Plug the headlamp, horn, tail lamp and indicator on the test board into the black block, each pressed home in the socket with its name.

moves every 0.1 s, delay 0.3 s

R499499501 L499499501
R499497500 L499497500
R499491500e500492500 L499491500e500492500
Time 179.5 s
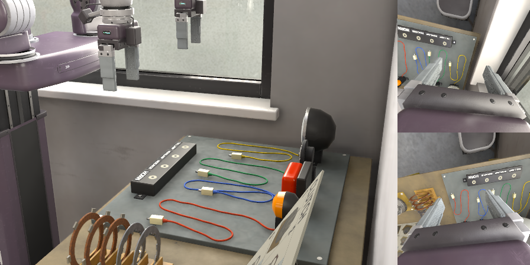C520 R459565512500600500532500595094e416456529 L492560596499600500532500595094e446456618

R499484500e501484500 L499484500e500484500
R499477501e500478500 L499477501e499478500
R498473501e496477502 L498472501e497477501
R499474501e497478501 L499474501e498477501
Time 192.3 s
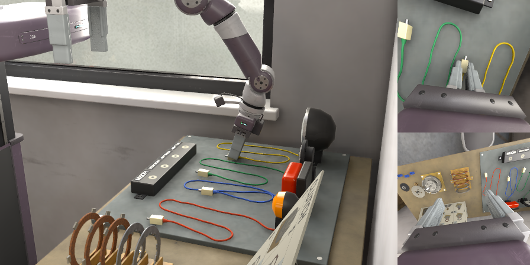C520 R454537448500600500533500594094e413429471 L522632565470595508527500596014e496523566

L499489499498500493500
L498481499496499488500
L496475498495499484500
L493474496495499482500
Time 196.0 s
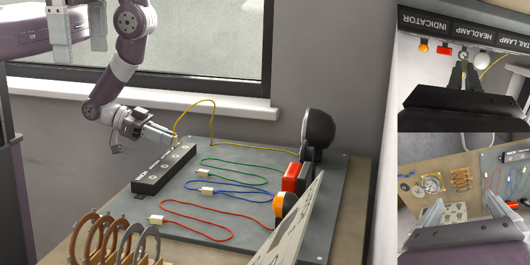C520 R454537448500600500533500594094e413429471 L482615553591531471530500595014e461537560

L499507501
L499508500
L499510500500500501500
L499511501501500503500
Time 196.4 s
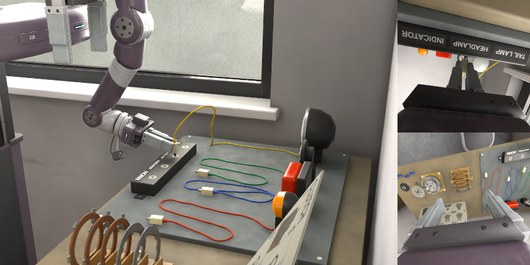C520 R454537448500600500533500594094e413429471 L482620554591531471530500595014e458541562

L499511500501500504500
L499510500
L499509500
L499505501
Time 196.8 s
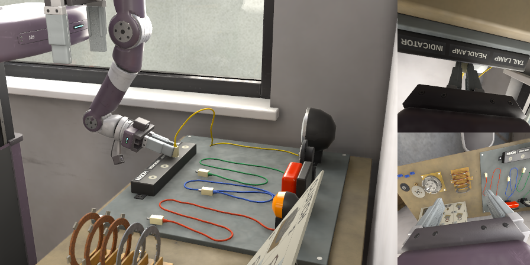C520 R454537448500600500533500594094e413429471 L482622554591530471530500595014e457543562

L499501501501500503500
L498499501
L498498501501500501500
hold
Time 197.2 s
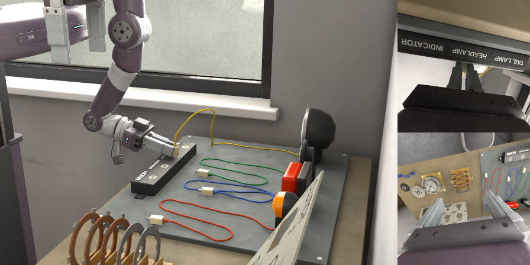C520 R454537448500600500533500594094e413429471 L482622554591530471530500595014e457542562

hold
hold
hold
L498498501500500499516
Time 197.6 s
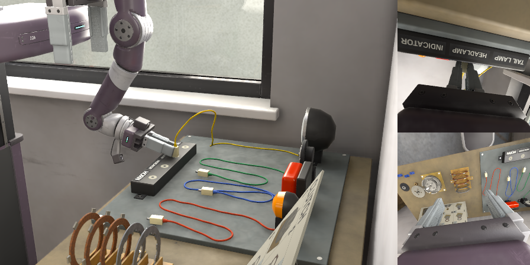C520 R454537448500600500533500594094e413429471 L482622554590532472530500595014e458542561

hold
hold
hold
L500500500500500500510
L499499500501500503500
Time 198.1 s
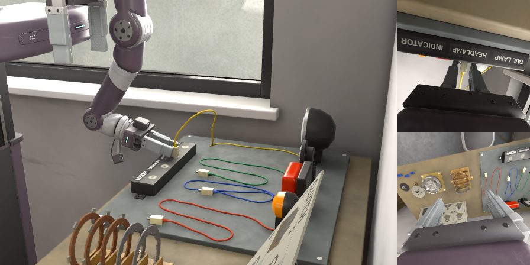C520 R454537448500600500533500594094e413429471 L482621554591531472530500595030e457542561

L496498501502500506500
L494496502504500511500
L493495502505500515500
L494494502506501518500
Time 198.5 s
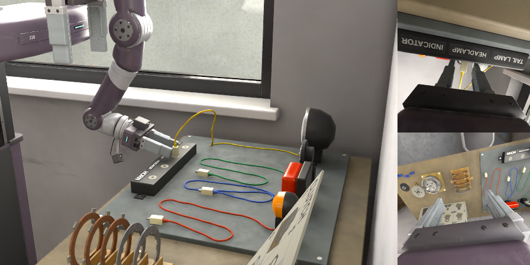C520 R454537448500600500533500594094e413429471 L482621554590534472530500595040e458540560

L494493502506501518500
L496493502506500518500
L497493501507500519500
L498493500507501519500
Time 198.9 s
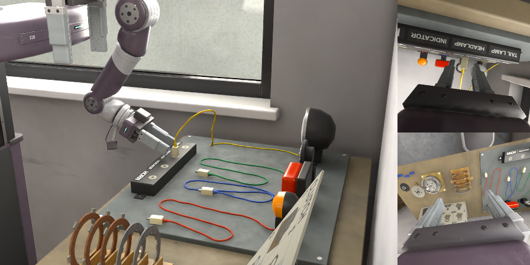C520 R454537448500600500533500594094e413429471 L479619555580555475531499595040e466526559

L499491500506501518500
L500488501506501518500
L501483501507500519500
L501475500507500519500
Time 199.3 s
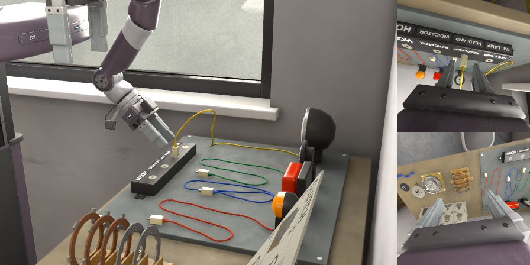C520 R454537448500600500533500594094e413429471 L478616555562576480532499595040e472509557

L502467499506501519500
L505458497506501518500
L511453495506502517500
L521458488506503517500
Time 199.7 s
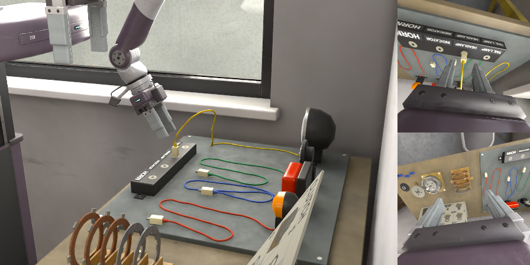C520 R454537448500600500533500594094e413429471 L478608555539591488533498594040e476486556

L532469481506504517500
L541483474505505515500
L544496472505505514500
L539514475506504514500
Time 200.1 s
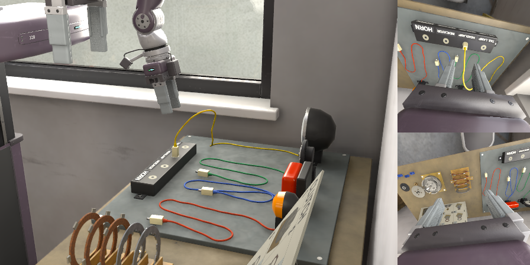C520 R454537448500600500533500594094e413429471 L484591551515599495536499593040e473463555

L530530480507503515500
L517543488507502515500
L506550494506501514500
L498553499506501513500
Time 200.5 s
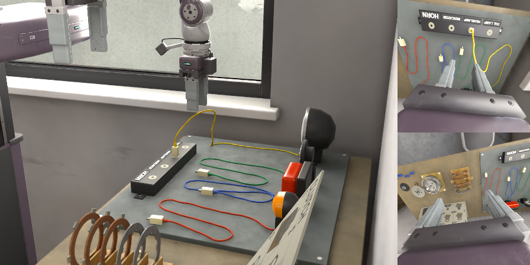C520 R454537448500600500533500594094e413429471 L499591541496600502542500591040e479468550

L494551502505500511500
L493540503504500507500
L494527503502500504500
L496513502501500502500
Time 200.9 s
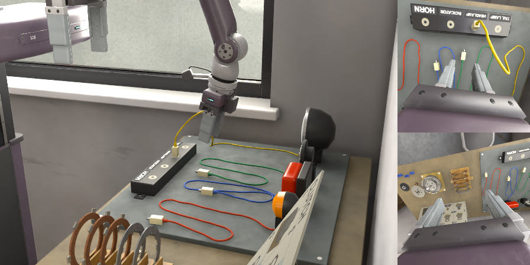C520 R454537448500600500533500594094e413429471 L503613538472595514544500590040e490500543

L498504501
L500500500
hold
hold
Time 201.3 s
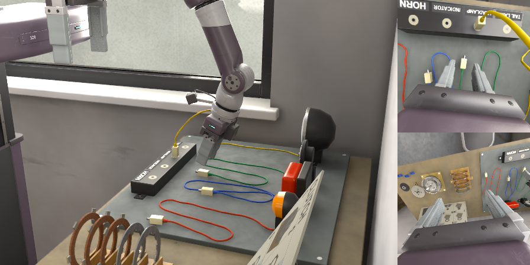C520 R454537448500600500533500594094e413429471 L502623539466592517544500590040e490509543

hold
L499504501500499500496
L498509502500498500488
L498514502
L499517502500498499500
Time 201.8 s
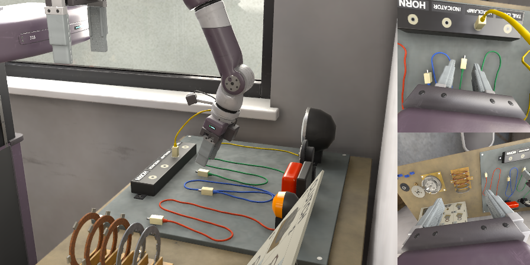C520 R454537448500600500533500594094e413429471 L502623539466593517544500590040e490510543

L498515502
L499510501
hold
L500501500
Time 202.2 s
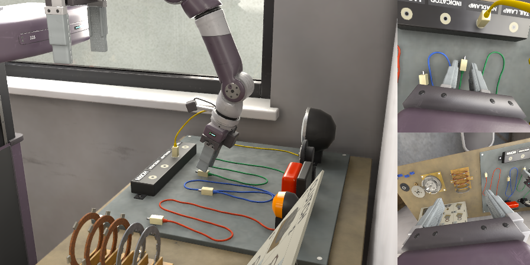C520 R454537448500600500533500594094e413429471 L501629539465592516542500591028e489515544

hold
L499500501500500500472
hold
hold
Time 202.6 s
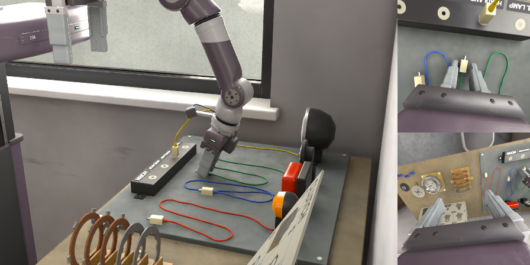C520 R454537448500600500533500594094e413429471 L502631539466593516541500591028e489518544

hold
L499498500
L499495500498500497500
L499490500497500494500
L498482499495501490500
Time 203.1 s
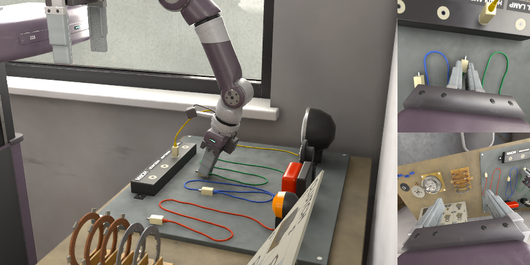C520 R454537448500600500533500594094e413429471 L502632539466593516541500591014e489518544

L497476497493501486500
L495475495492502484500
L493476493492503483500
L491479490492504483500
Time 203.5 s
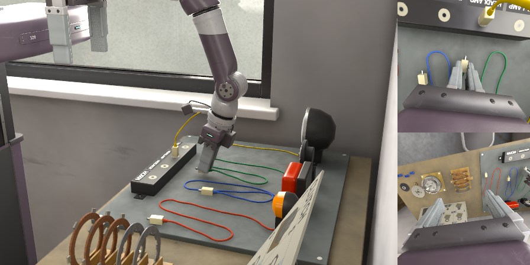C520 R454537448500600500533500594094e413429471 L501628539474596512542500591014e489510544

L490482487492504484500
L489485485491505484500
L488487484491506484500
L486490481491507484500
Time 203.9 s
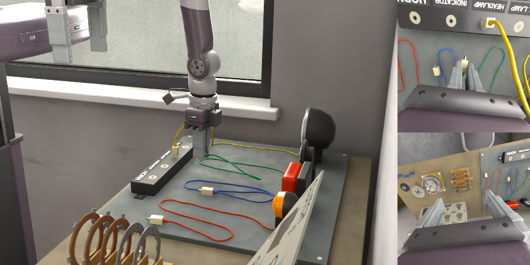C520 R454537448500600500533500594094e413429471 L498617535501600500546500589014e483491542

L484492479491508485500
L483494478490509486500
L482496478489509486500
L482497480489509486500
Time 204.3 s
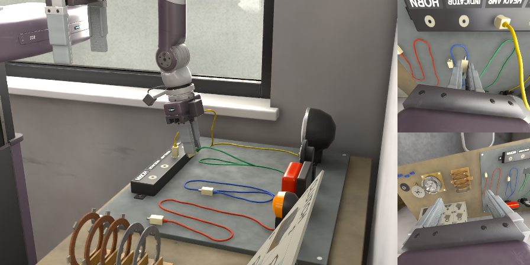C520 R454537448500600500533500594094e413429471 L494613529521597488552499585014e477487539

L482497482488509486500
L482498484488508487500
L482499488487507487500
L482499493486506487500
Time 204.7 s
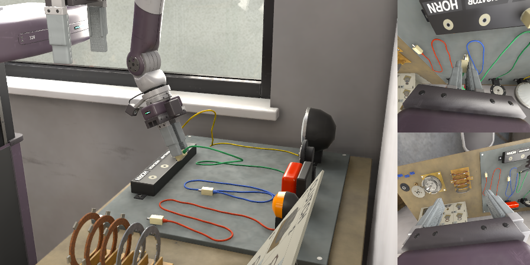C520 R454537448500600500533500594094e413429471 L487611520538588471563499578014e470491534

L482500498486504486500
L482501505486502486500
L483502512485501486500
L484502515485501487500
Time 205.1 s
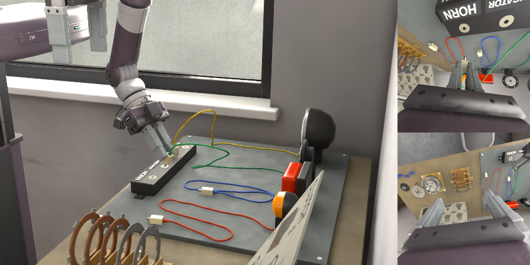C520 R454537448500600500533500594094e413429471 L480610515549573452570499571014e464501531

L485501515487500488500
L489500512490500490500
L493500508493500493500
hold
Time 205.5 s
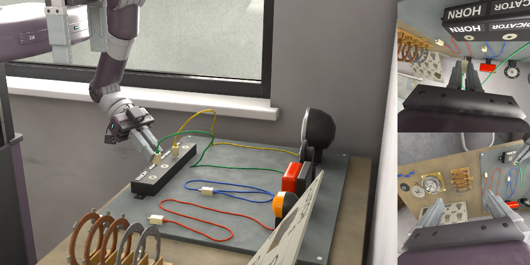C520 R454537448500600500533500594094e413429471 L472611519561548437572500570014e456523536

hold
hold
hold
hold
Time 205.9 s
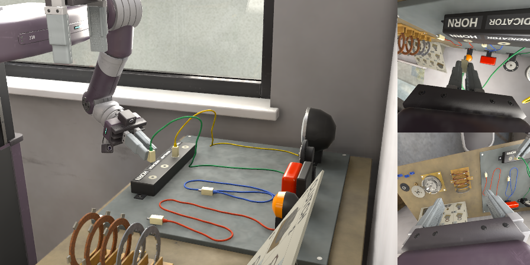C520 R454537448500600500533500594094e413429471 L470611522565538434572500570014e454528538

hold
hold
L499504501
L499508500
L499512500
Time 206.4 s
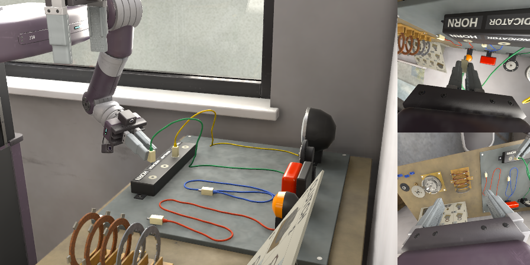C520 R454537448500600500533500594094e413429471 L470611522565538434572500570014e454528538

L499514501
L498512501500500500500
L499509501
L499507501
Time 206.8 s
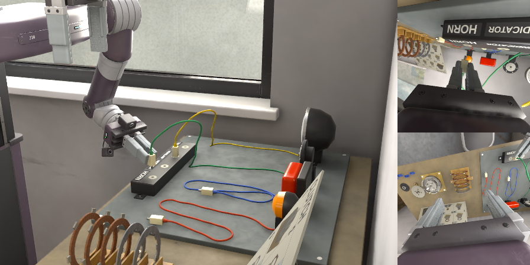C520 R454537448500600500533500594094e413429471 L470614521565538434572500570014e453531539

L499507501
L499508501
L499510501501500501500
L498511501
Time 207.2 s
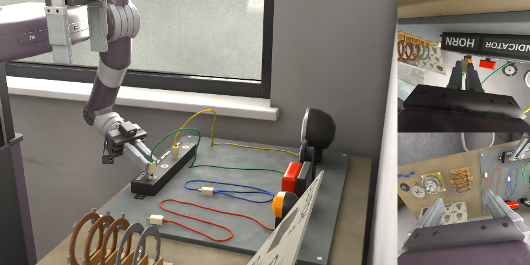C520 R454537448500600500533500594094e413429471 L470619522565538434572500570014e452536540

L498510501502500503500
L498510501
L498509501
L498505501
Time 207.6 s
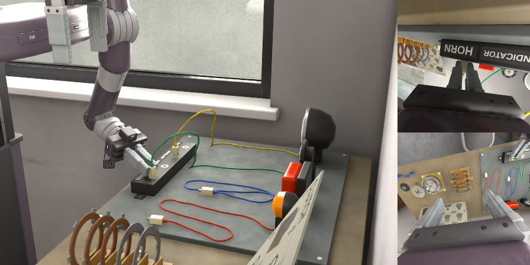C520 R454537448500600500533500594094e413429471 L470622521565536434571500570014e451538540

L498501501502501502500
L498499501
hold
L498498501500500500500
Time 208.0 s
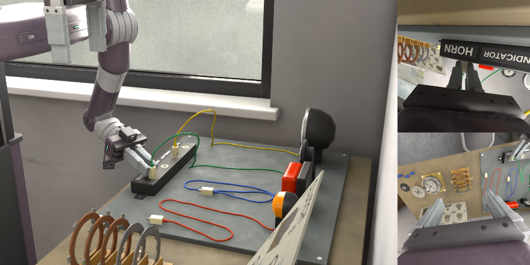C520 R454537448500600500533500594094e413429471 L470622521565537434571500570014e452538540

hold
hold
hold
L498498501500500500516
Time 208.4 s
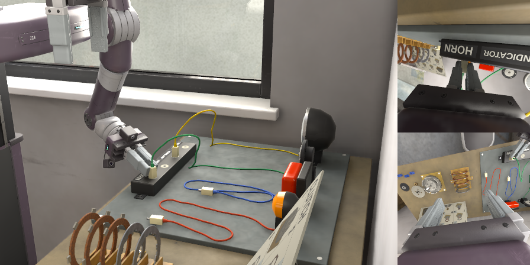C520 R454537448500600500533500594094e413429471 L470622521565538434572500570014e452537540

hold
hold
hold
L499499501500500501510
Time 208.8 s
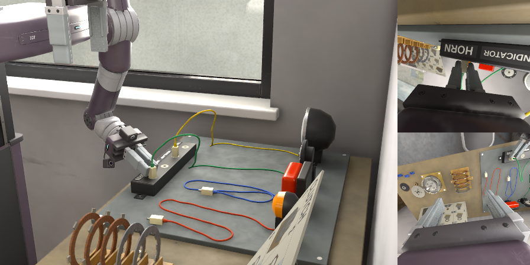C520 R454537448500600500533500594094e413429471 L470621522565538434571500570030e451537540

L498499502502500504500
L496497504505499508500
L495495505508498512500
L495494505509498514500
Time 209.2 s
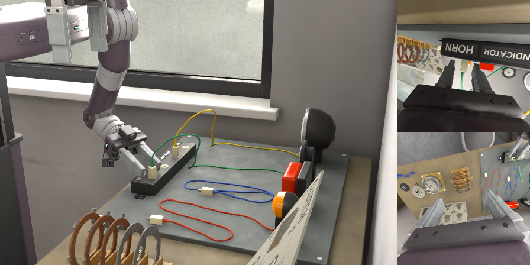C520 R454537448500600500533500594094e413429471 L470621522564539434571500570040e452537540

L495494505510498515500
L496493504511497516500
L497493503511497516500
L499492502511497516500
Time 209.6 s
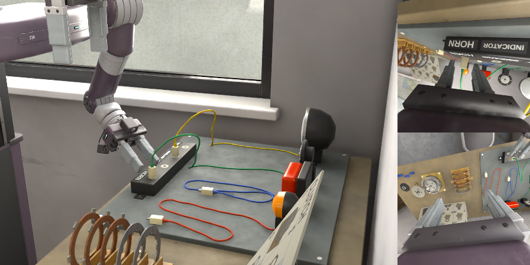C520 R454537448500600500533500594094e413429471 L468619524557557441569505572040e455527536

L499491501512496516500
L500488500512496515500
L500484500512496515500
L501477500512496515500
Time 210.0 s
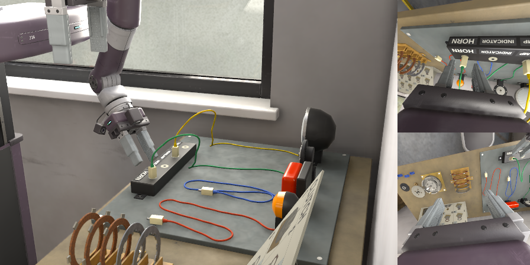C520 R454537448500600500533500594094e413429471 L467616525544577454564508576040e460511532

L502468499512496515500
L510463496512494514500
L523464492511492513500
L537470489510490511500
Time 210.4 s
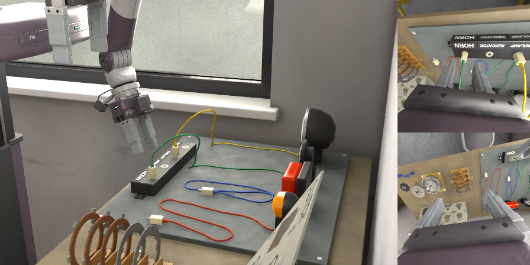C520 R454537448500600500533500594094e413429471 L467607525526593473557508582040e463485530

L547480488508490509500
Re500499500 L548489487506491507500e522493501
Re500500500 L542495488504492505500e528499493
Re500501500 L536498490503494503500e527502492
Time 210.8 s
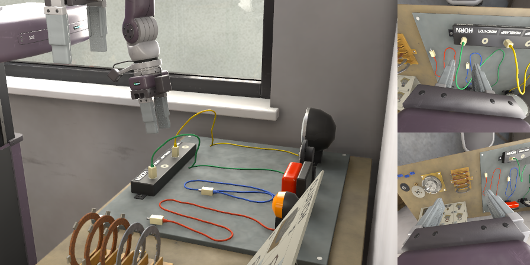C520 R454537448500600500533500594094e413429471 L478595521513598488547504588040e465470532

Re500502500 L537501491502494503500e524508496
L543504490503494504500
L547510488504493506500
L545520489505494507500
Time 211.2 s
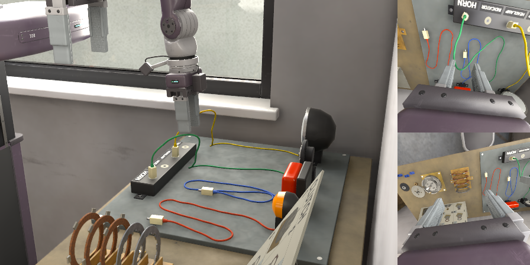C520 R455537448500600500533500594094e413429471 L495594516506600495537502593040e475469531

L532532492505495508500
L511544497505496510500
L491548502504498511500
L476545507503499513500
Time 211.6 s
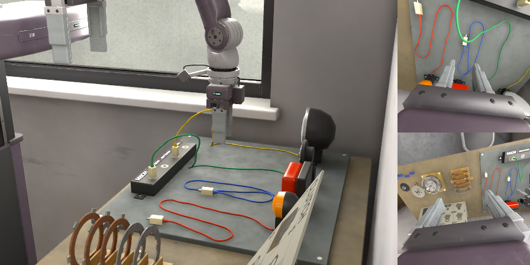C520 R454537448500600500533500594094e413429471 L514600511496600502528499596040e484481531

L471534508502500514500
L476520507501500511500
L485509504500501506500
L493503502
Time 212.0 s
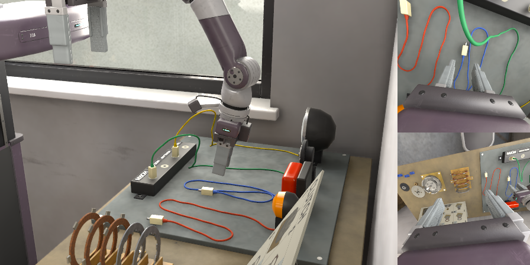C520 R454537448500600500533500594094e413429471 L509619512477597508525498597040e487505531

L497500501500500501500
hold
hold
L500504501500500500496
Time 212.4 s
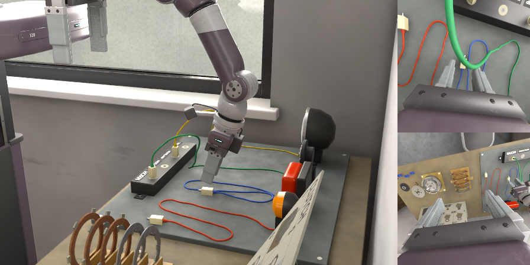C520 R454537448500600500533500594094e413429471 L504623513470595509526500596040e486513531

L499509502500499500488
L499515502
L500517501
L499515501
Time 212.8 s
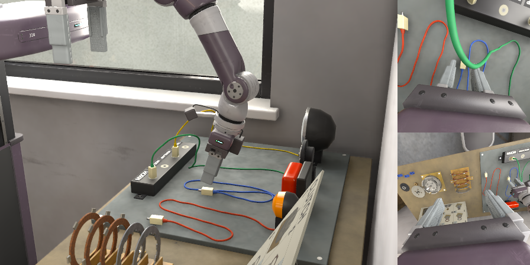C520 R454537448500600500533500594094e413429471 L504624513469595509526500597028e486514531

L499510501
L499505501499499499500
L499501501
hold
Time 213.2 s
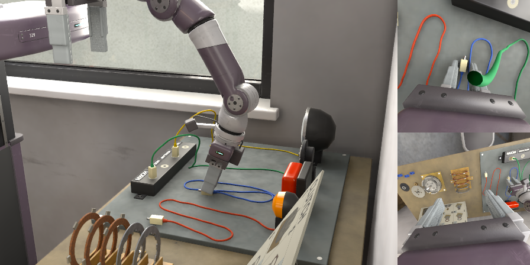C520 R454537448500600500533500594094e413429471 L504631513469595509525500597028e485523533

L499499500500500500472
hold
L499499501
hold
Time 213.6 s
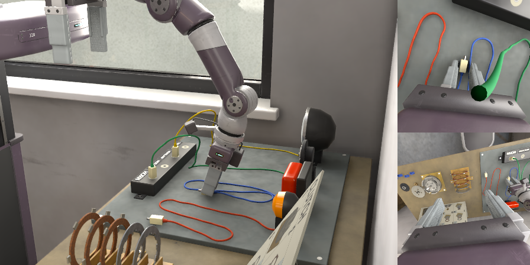C520 R454537448500600500533500594094e413429471 L504632513469595508524500597020e485523533

L500498501
L504495499500500497500
L509490498500500493500
L516478496499500488500
L521466495497501484500
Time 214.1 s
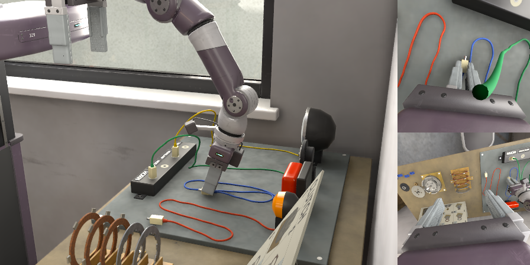C520 R454537448500600500533500594094e413429471 L505631513471595508524500597014e485522533

L521454495496502484500
L517448497495502486500
L512444498494502488500
L508444502494502489500
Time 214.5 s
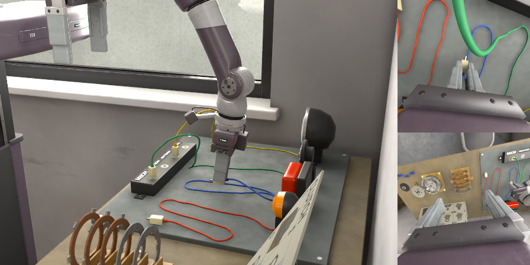C520 R454537448500600500533500594094e413429471 L513619511491599504525498597014e486503530

L504445510494501488500
L502449520493499487500
L500459531492497486500
L498468540492496485500
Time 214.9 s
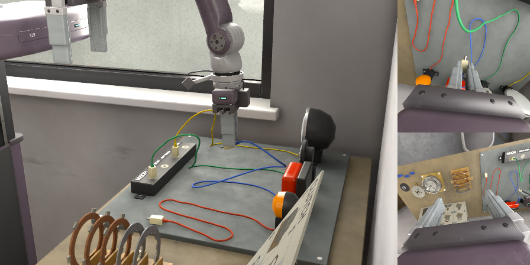C520 R454537448500600500533500594094e413429471 L517598511507600496527502596014e484483532

Re501499500 L497478548494494485500e489477533
L497485554495492484500
L495492556496490483500
L494496555497489483500
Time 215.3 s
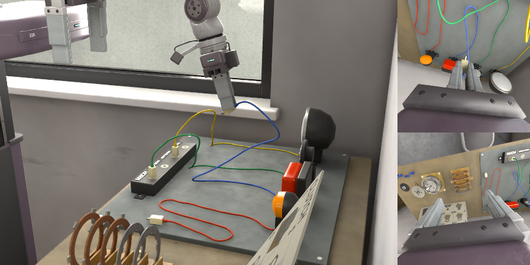C520 R454537448500600500533500594094e413429471 L516581527531594485523508597014e478461546

L492500553498489483500
L489504550499490483500
L486509545500491482500
L483514541501491482500
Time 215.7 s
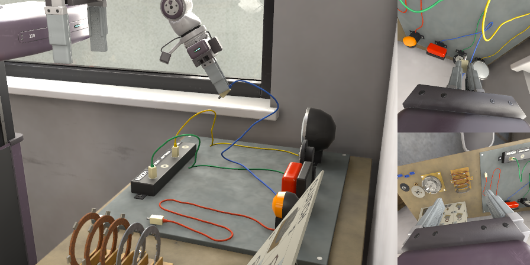C520 R454537448500600500533500594094e413429471 L514579549554583486511510599014e479462559

L478520533502493481500
L473527525503495481500
L468534515503498481500
L465538508503500482500
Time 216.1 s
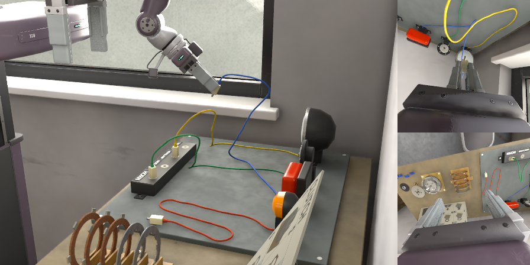C520 R454537448500600500533500594094e413429471 L507584566574566493502508600014e483479568

L465540504503501482500
Re500499500 L467540502503502483500e464577501
Re501499500 L475533501503501487500e463555501
Re501499499 L484523501502501492500e472533501
